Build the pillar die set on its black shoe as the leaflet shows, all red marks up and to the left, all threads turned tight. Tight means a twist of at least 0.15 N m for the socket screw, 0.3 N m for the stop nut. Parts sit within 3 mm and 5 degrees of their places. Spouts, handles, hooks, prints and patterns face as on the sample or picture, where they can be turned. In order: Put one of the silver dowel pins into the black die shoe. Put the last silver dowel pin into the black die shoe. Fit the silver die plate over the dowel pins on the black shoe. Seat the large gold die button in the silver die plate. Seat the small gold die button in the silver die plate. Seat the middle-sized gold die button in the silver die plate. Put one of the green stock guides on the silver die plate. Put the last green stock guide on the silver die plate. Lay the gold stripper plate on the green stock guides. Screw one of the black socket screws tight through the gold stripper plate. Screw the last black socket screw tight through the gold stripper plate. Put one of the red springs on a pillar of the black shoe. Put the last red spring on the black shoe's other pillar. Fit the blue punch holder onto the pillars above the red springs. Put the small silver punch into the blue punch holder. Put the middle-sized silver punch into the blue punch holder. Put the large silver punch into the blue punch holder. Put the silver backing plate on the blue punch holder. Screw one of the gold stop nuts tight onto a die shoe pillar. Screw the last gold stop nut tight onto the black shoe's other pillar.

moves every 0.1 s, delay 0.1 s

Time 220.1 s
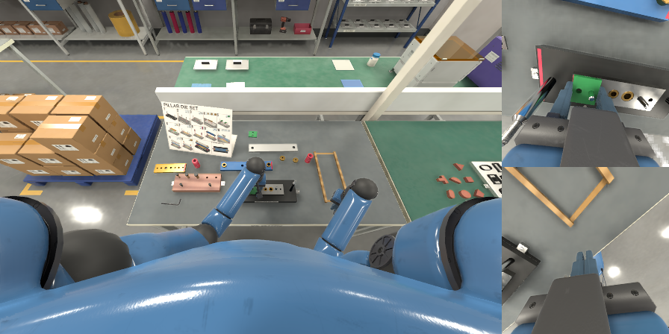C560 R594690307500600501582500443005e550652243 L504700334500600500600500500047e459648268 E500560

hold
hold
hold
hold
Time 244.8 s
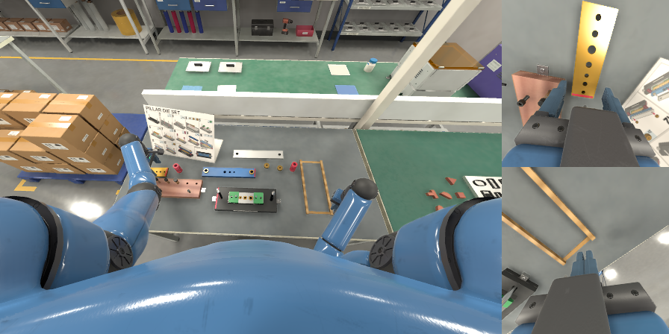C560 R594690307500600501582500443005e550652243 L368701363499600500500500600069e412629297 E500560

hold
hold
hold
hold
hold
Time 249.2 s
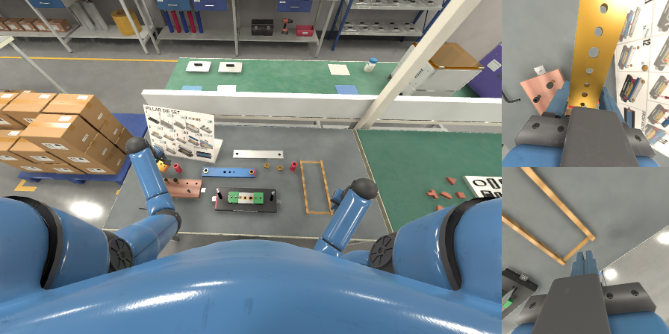C560 R594690307500600501582500443005e550652243 L385684362486596526556486581056e428644279 E500560

L554484490505533511500
L557488489502534511500
L558491489500534510500
L559493488498534508500
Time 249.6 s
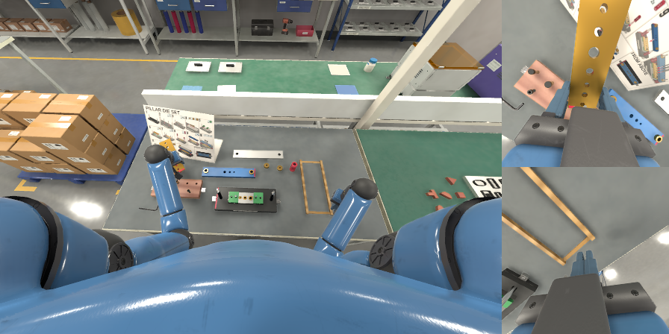C560 R594690307500600501582500443005e550652243 L409678357487591538590495542056e439650264 E500560

L560493487498535508500
L560493487499535508500
L560493486499535508500
L559493484500535508500
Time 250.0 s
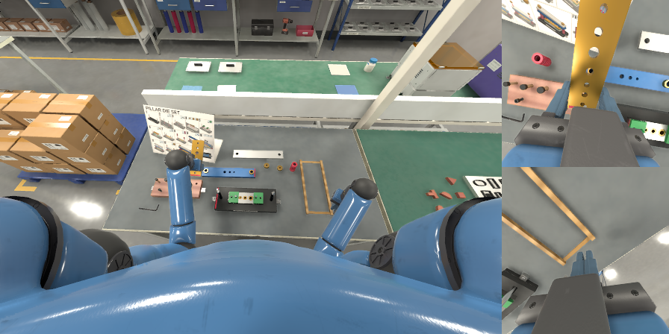C560 R594690307500600501582500443005e550652243 L435675351496591540599509490056e444652254 E500560

L559492482500535507500
L557491480499534507500
L554491477497534507500
L547490474495531507500
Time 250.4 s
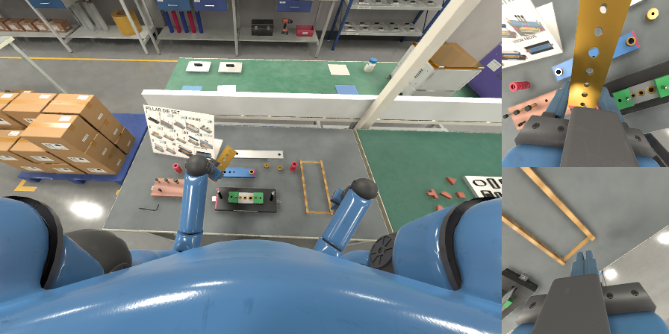C560 R594690307500600501582500443005e550652243 L464671341507593537574520436056e446652249 E500560

L539490473493528506500
L530496474492523506500
L522504476492520505500
L516515480492519505500
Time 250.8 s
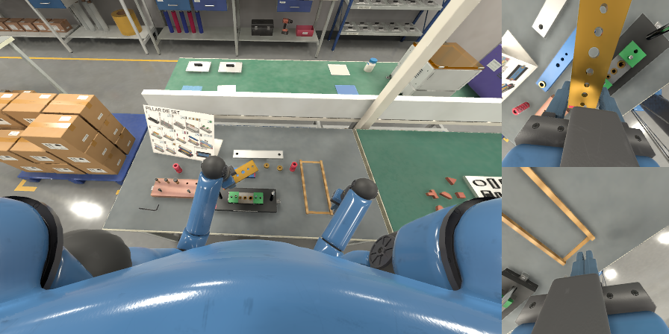C560 R594690307500600501582500443005e550652243 L476669331509596525546519413056e446652250 E500560

L512525484492520506500
L508534488490523507500
L504539491489524508500
L502532495491519506500
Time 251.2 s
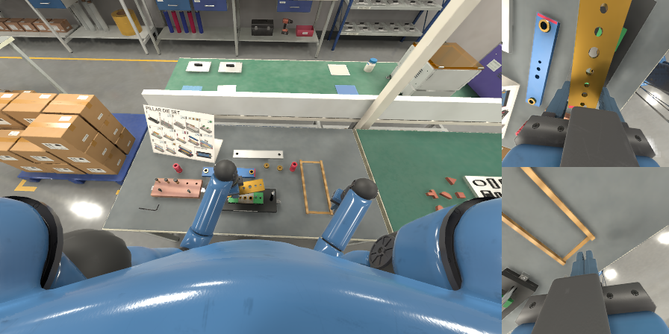C560 R594690307500600501582500443005e550652243 L481682324504600509513508401056e447652251 E500560

L501520498494512503500
L500508499497506501500
L499501499499502500500
hold
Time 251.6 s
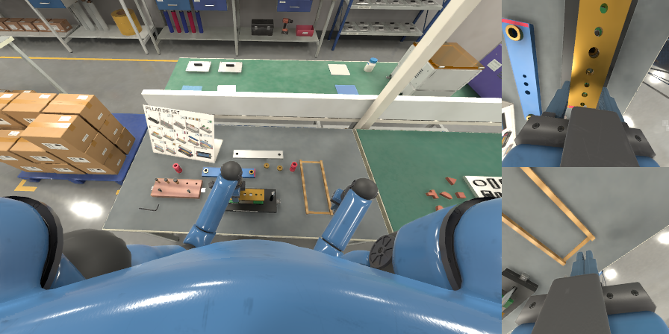C560 R594690307500600501582500443005e550652243 L481690323500600500496500400056e448652253 E500560

L500499500
hold
hold
hold
L501500500
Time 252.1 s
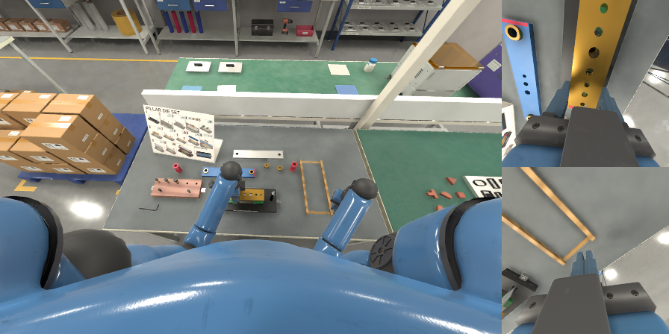C560 R594690307500600501582500443005e550652243 L481690323500600500496500400056e448652253 E500560

hold
L500499500
hold
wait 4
L500503499
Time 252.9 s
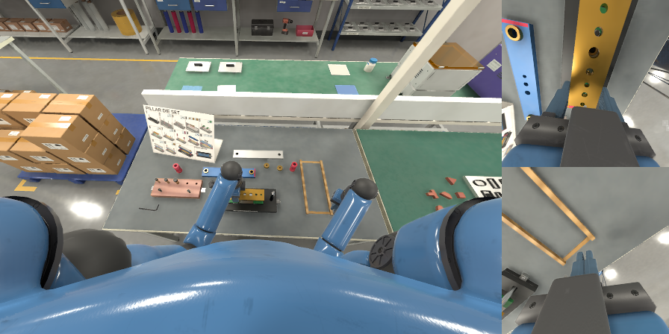C560 R594690307500600501582500443005e550652243 L481690323500600500497500400056e448652253 E500560

L500507499
L500507499
L500504500
L500504500
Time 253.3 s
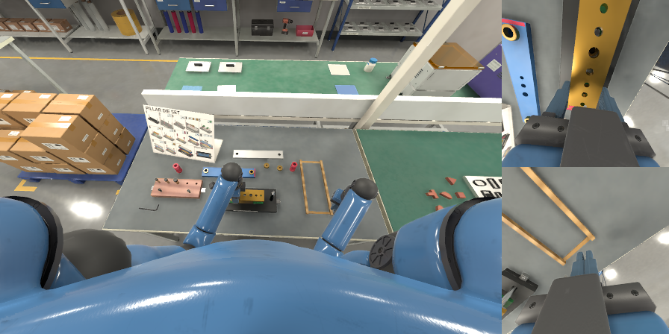C560 R594690307500600501582500443005e550652243 L481693323500600500497500400056e448652252 E500560

L500505499
L500504499
L500504500
hold
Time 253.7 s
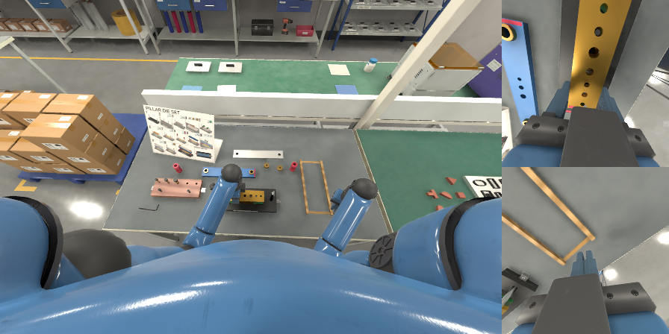C560 R594690307500600501582500443005e550652243 L481695323500600500497500400056e448652252 E500560

hold
hold
L500504500
L500508500
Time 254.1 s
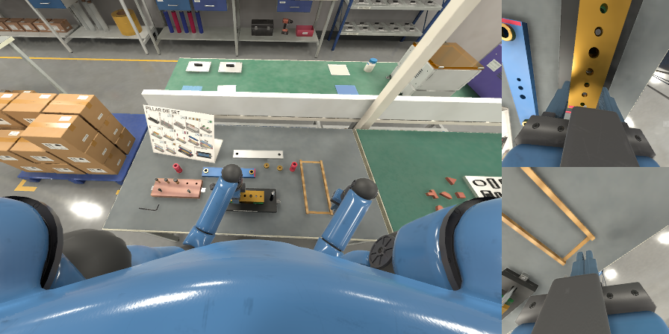C560 R594690307500600501582500443005e550652243 L481695323500600500497500400056e448652252 E500560

L500510500
L500510499
L500507499
hold
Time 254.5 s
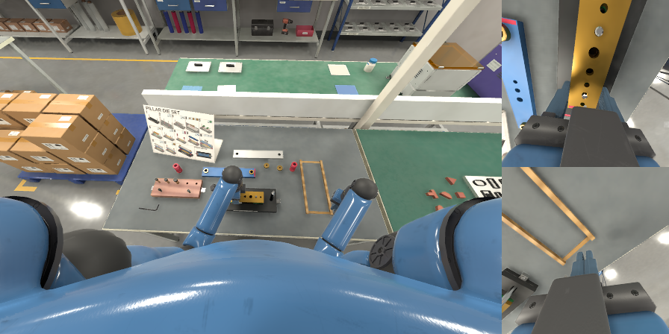C560 R594690307500600501582501443005e550652243 L481698323500600500497500400056e447652252 E500560

hold
L500502500
L500500500500500500513
hold
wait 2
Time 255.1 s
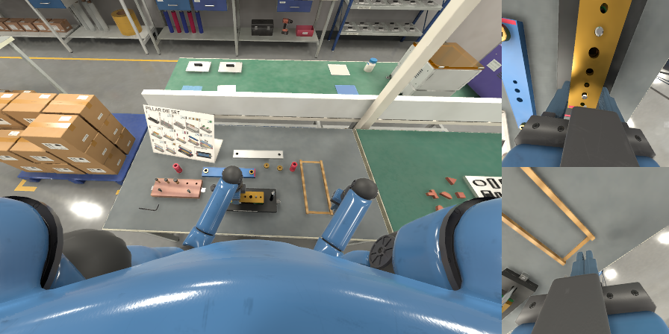C560 R594690307500600501582500443005e550652243 L481698323500600500497500400056e447652251 E500560

hold
hold
hold
hold
L500492500
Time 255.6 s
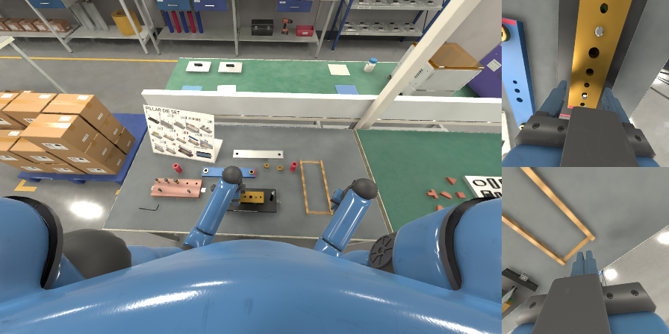C560 R594690307500600501582500443005e550652243 L481699323500600500497500400069e447652251 E500560

L500483500
L499473501504498498500
L498466502509496496500
L492464504513494494500
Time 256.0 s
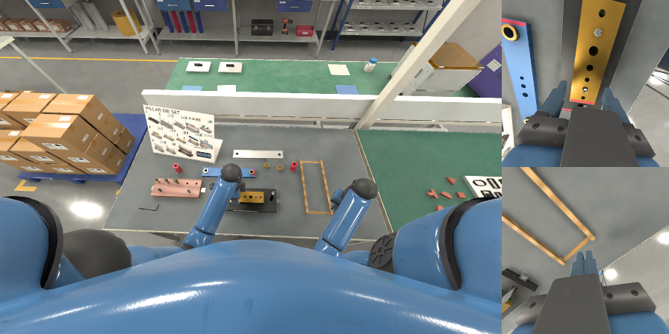C560 R594690307500600501582500443005e550652243 L481691323501600503498503400069e447652251 E500560

L484465504515493493500
L474468504512492495500
L465473504508491498500
L460479503504490500500
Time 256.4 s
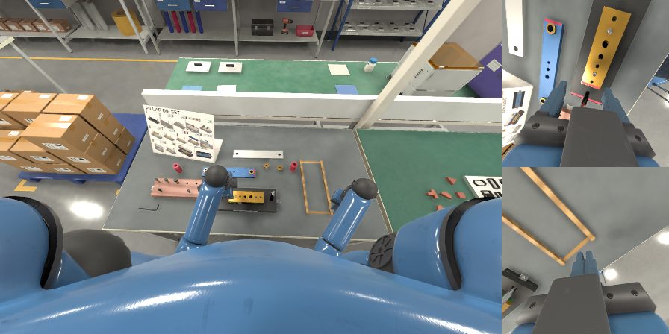C560 R594690307500600501582501443005e550652243 L474676325508597523509522403069e444652243 E500560

L458486502501490501500
L461495503500491502500
L465504502499493502500
L471515500497493502500
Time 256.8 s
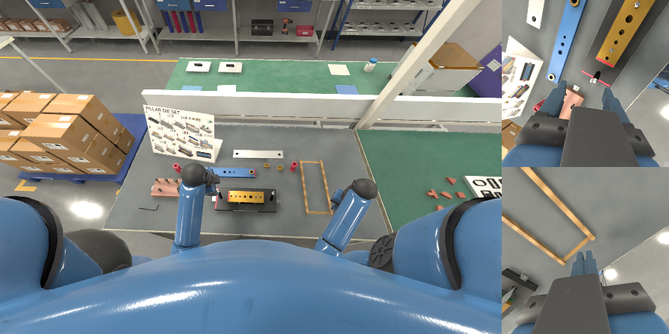C560 R594690307500600501582501443005e550652243 L455670326504596527524526406069e445652240 E500560

L478524499494493501500
L485533497488492501500
L490537496484492501500
L495531497485494500500
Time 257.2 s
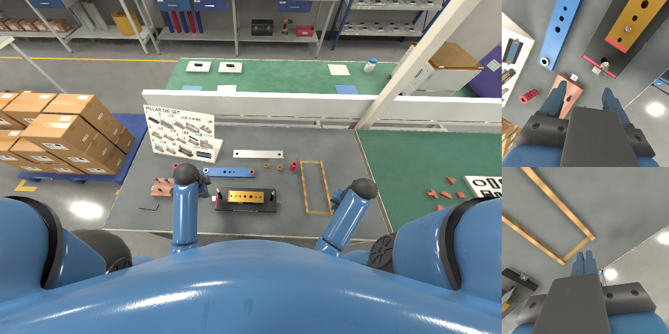C560 R594690307500600501582501443005e550652243 L447680326501598517533516407069e445652241 E500560

L498520498489496500500
L499509498494498500500
hold
hold
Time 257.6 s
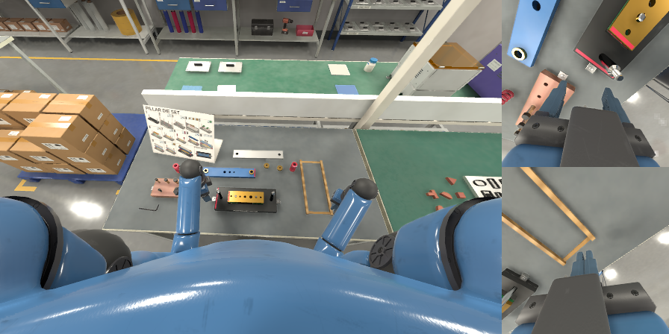C560 R594690307500600501582500443005e550652243 L445690324500600500539500408069e445652247 E500560

hold
hold
R500495500e500495500 L501496500e500495500
R500487500e500488500 L500488500e500488500
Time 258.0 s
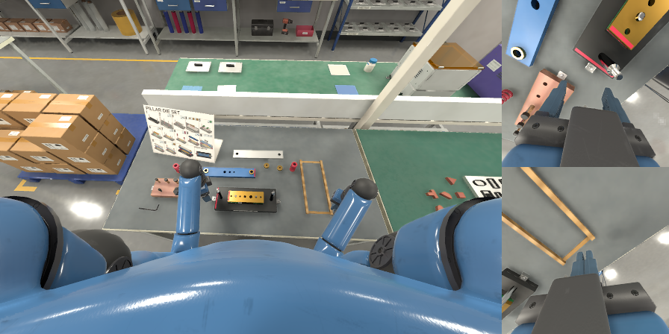C560 R594690307500600501582500443005e550652243 L445689324500600500539500408069e445652247 E500560

R500480500e500482500 L500480500e500482501
R500476500e501480501 L500475500e500480502
R500475500e501480501 L500475500e500480502
R500478500e500480500 L500478500e500480501
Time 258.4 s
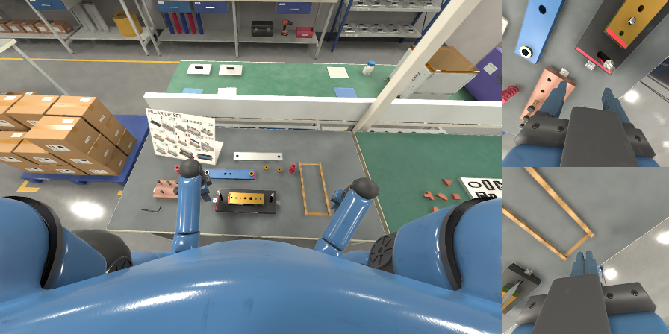C560 R594689307500600501582500443005e550652243 L445688324500600500539500408069e445652247 E500560

R500480500e500480500 L500480500e500480500
R500482500e500480500 L500482500e500480500
R500484500e499480499 L500484499e500480499
R500490499e499483498 L500490499e500483498
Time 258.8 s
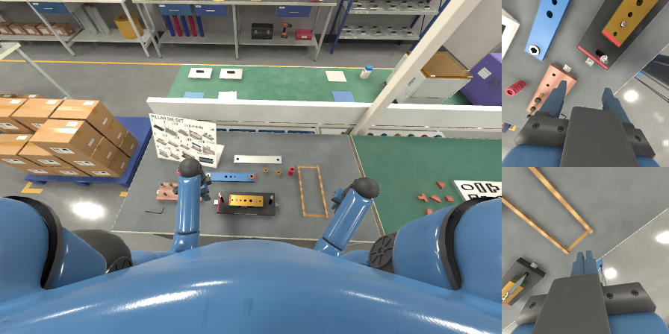C560 R594688307500600501582500443005e550652243 L445688324500600500539500408069e445652248 E500560

hold
R500500500
hold
hold
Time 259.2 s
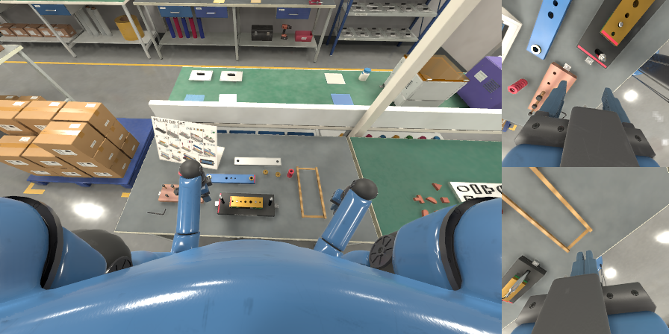C560 R594690307500600501582500443005e550652243 L445690324500600500539500408069e445652247 E500560

hold
L497494501501495500460
L492489502503489500460
L482489504506482500460
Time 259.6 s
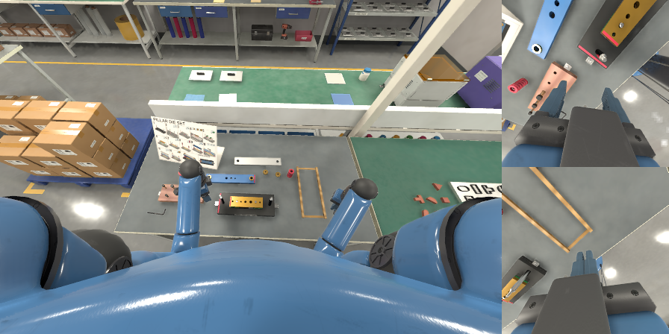C560 R594690307500600501582500443005e550652243 L445689324500600501542501409069e445652247 E500560

L470493505507476500469
L457499507507468499500
L448505509507461499500
L444510509504458499500
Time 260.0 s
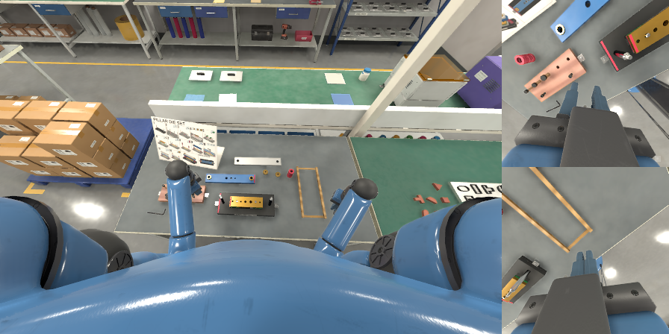C560 R594690307500600501582501443005e550652243 L429686327498599511577509437028e445652246 E500560

L443514508502457498500
L444516508502457497500
L445518507501457497500
L448521506499458496500
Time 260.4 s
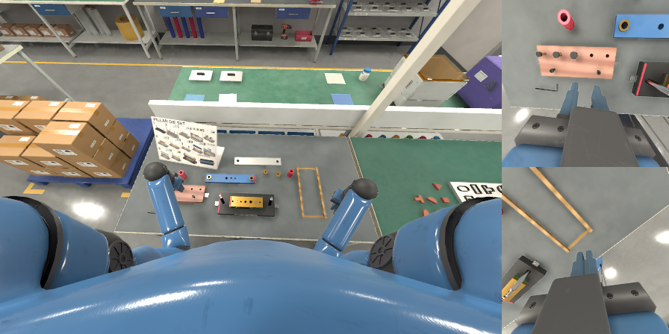C560 R594690307500600501582501443005e550652243 L407692330495599513599507489028e443652252 E500560

L452523505498460495500
L461525504496464495500
L471526503494469495500
L483522501495477496500
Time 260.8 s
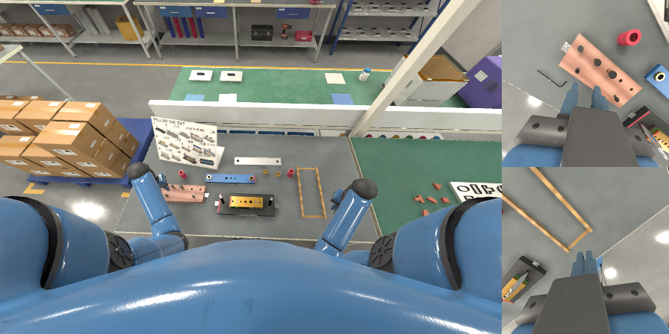C560 R594690307500600501582501443005e550652243 L385703332497600505585500553028e432649266 E500560

L493516500496485498500
L499509500498493499500
hold
hold
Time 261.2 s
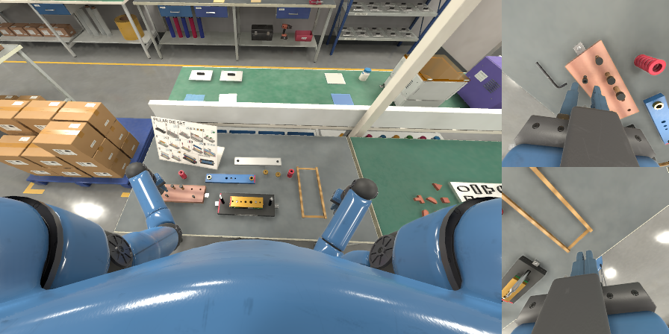C560 R594690307500600501582500443005e550652243 L382710333500600500573500568028e429648268 E500560

hold
hold
hold
hold
L499505500
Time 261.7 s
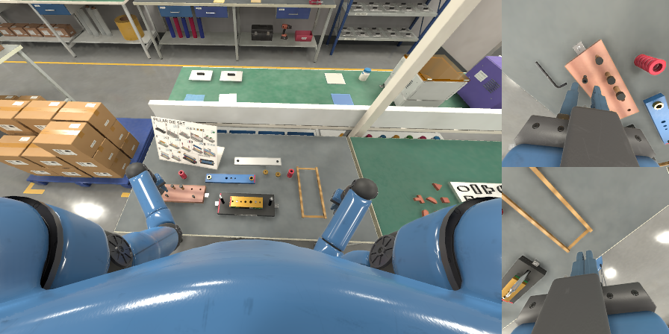C560 R594690307500600501582500443005e550652243 L382709333500600500573500568028e429648268 E500560

L499511500
L500516500
L500518500500499501500
L499516500
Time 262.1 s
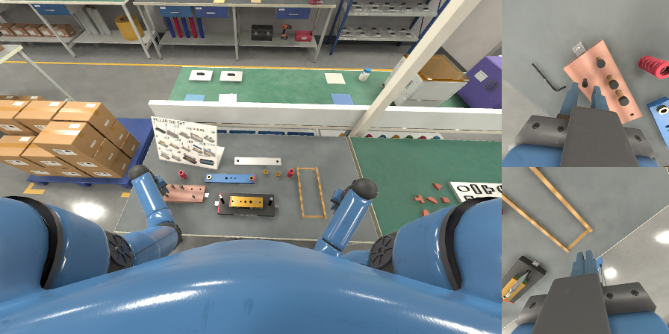C560 R594690307500600501582500443005e550652243 L381715333500600500573500568028e429648269 E500560

L499512500
L500507500
hold
hold
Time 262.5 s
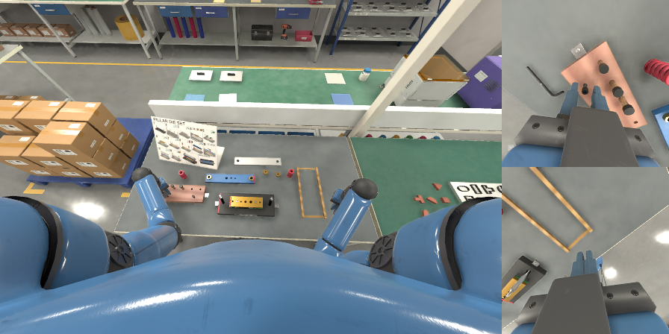C560 R594690307500600501582500443005e550652243 L381720333499600500573500569028e429647269 E500560

L500499499500500500472
hold
hold
hold
hold
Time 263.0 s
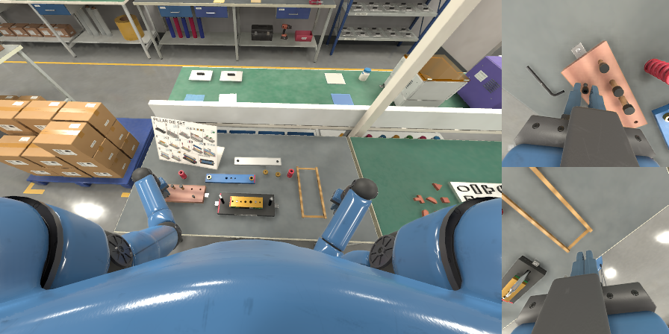C560 R594690307500600501582500443005e550652243 L381720333499600500573500569012e429648269 E500560

hold
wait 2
L500493500
L500485500
L502478500500498500500
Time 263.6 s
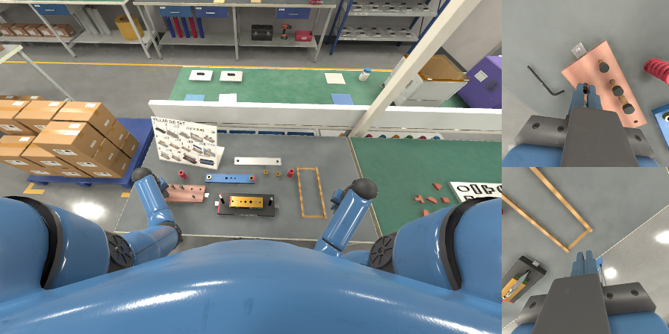C560 R594690307500600501582500443005e550652243 L381718333499600500573500569010e429648269 E500560

L505475498500495500500
L515477492500490500500
L526481486500485499500
L538485481500480499500
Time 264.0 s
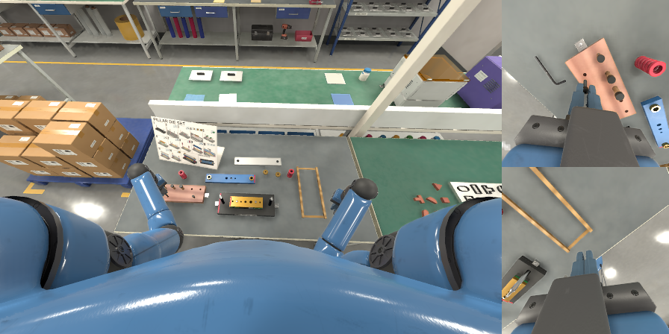C560 R594690307500600501582500443005e550652243 L385708331499600500567500575010e432649266 E500560

L547488477500476500500
L551491474500474500500
L553494473500473499500
L553497473500473499500
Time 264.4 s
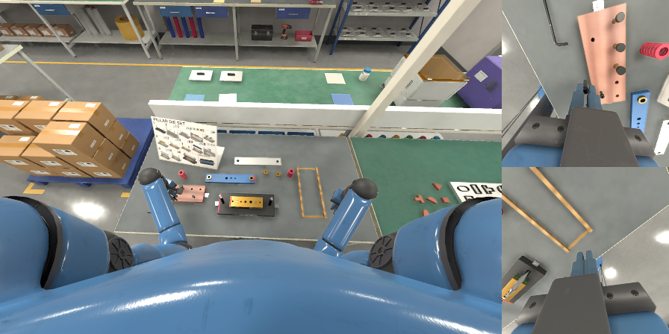C560 R594690307500600501582500443005e550652243 L407702320499600500532500595010e445652247 E500560

L553498474500474499500
L554498476500474499500
L554498477500473499500
L554499481500474499500
